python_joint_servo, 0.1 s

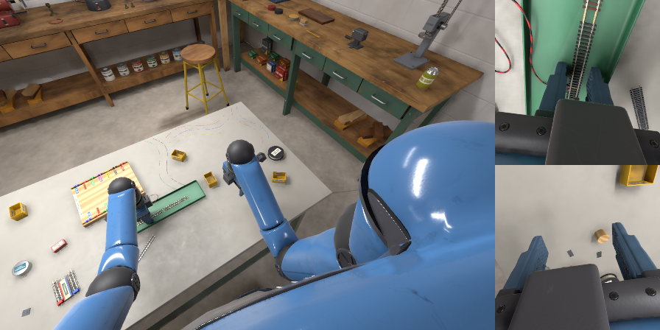R joints 0 6 119 0 -113 -100, 485 -215 166, 21 1 -98, 96 17 21, 80. L joints -10 32 54 0 -86 -76, 608 126 16, 0 0 -100, -100 -7 0, 28. Torso joints 745. Base. Camera 94 -38 843, 52 -31 -80, -51 -86 0
right.servo_j([0.003, 0.109, 2.073, 0.006, -1.967, -1.742])
right.gripper.move(0.080)
left.servo_j([-0.168, 0.554, 0.942, 0.000, -1.496, -1.331])
left.gripper.move(0.028)
torso.move(0.745)
base.move(0.000, 0.000, 0.000)

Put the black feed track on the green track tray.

left.servo_j([-0.168, 0.553, 0.949, 0.000, -1.502, -1.331])
